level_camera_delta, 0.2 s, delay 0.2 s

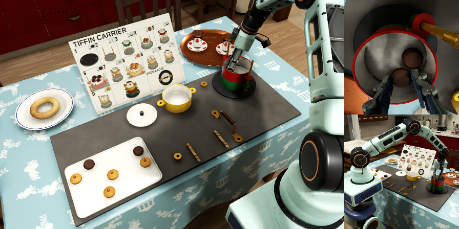R 230 719 877, -21 98 7, -29 1 -96, 36. Base. Camera 829, -2 76 65, 100 2 0

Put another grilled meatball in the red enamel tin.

R499508501500499500515 B500500500
